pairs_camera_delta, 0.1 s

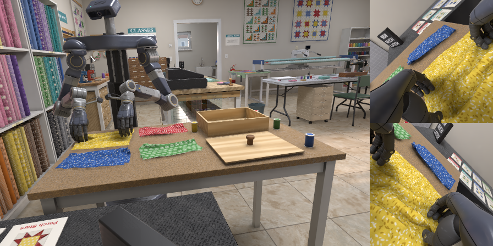R -484 76 1064, 5 96 26, 30 24 -93, 27, tips 15 26 124, 21 67 124, 4 69 124, -13 66 122, -27 68 110. L -302 45 1090, 5 96 27, -2 -26 96, 45, tips 15 -17 125, 21 -77 126, 4 -77 125, -13 -78 122, -28 -79 109. Base. Camera 360, -5 -96 -28

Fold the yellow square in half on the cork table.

R: position x=+0 y=+2 z=-2 rotation rx=-0.2 ry=+0.0 rz=+0.0 grip=-8 thumb thumb_x=+1 thumb_y=+6 thumb_z=-1 index index_x=+0 index_y=+0 index_z=+0 middle middle_x=+0 middle_y=-2 middle_z=+0 ring ring_x=+0 ring_y=+0 ring_z=+0 little little_x=+0 little_y=+0 little_z=+0 | L: position x=+0 y=+1 z=-1 grip=+1 thumb thumb_x=+0 thumb_y=+0 thumb_z=+0 index index_x=+0 index_y=+0 index_z=+0 middle middle_x=+0 middle_y=+0 middle_z=+0 ring ring_x=+0 ring_y=+0 ring_z=+0 little little_x=+0 little_y=-1 little_z=+0 | base forward=+0 left=+0 turn_left=+0.0
